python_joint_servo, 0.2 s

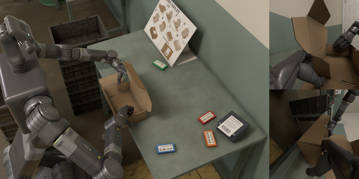R joints 42 48 -83 113 7 -31 -11, 427 -98 47, 73 -6 -68, 2 100 -7, 69, tips 15 5 125, 21 89 125, 4 90 125, -13 89 122, -27 88 109. L joints 40 29 -50 44 135 -65 -74, 498 139 29, -19 -70 -69, -62 63 -47, 70, tips 24 -6 122, 21 -91 125, 4 -90 125, -12 -91 122, -27 -91 108. Torso joints 373. Base. Camera 72 -1005 1415, 25 60 -76, 91 -41 -3
right.servo_j([0.741, 0.837, -1.453, 1.966, 0.129, -0.549, -0.201])
right.gripper.move(0.069)
right.move_thumb(0.015, 0.005, 0.125)
right.move_index(0.021, 0.089, 0.125)
right.move_middle(0.004, 0.090, 0.125)
right.move_ring(-0.013, 0.089, 0.122)
right.move_little(-0.027, 0.088, 0.109)
left.servo_j([0.694, 0.501, -0.866, 0.773, 2.360, -1.134, -1.283])
left.gripper.move(0.070)
left.move_thumb(0.024, -0.006, 0.122)
left.move_index(0.021, -0.091, 0.125)
left.move_middle(0.004, -0.090, 0.125)
left.move_ring(-0.012, -0.091, 0.122)
left.move_little(-0.027, -0.091, 0.108)
torso.move(0.373)
base.move(0.000, 0.000, 0.000)

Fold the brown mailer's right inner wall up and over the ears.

right.servo_j([0.744, 0.837, -1.454, 1.965, 0.132, -0.549, -0.202])
right.gripper.move(0.068)
right.move_index(0.021, 0.086, 0.125)
right.move_ring(-0.013, 0.090, 0.122)
right.move_little(-0.028, 0.090, 0.108)
left.servo_j([0.678, 0.485, -0.857, 0.746, 2.363, -1.142, -1.331])
left.gripper.move(0.082)
left.move_thumb(0.012, 0.008, 0.120)
left.move_index(0.021, -0.088, 0.125)
left.move_ring(-0.012, -0.092, 0.122)
left.move_little(-0.028, -0.092, 0.108)
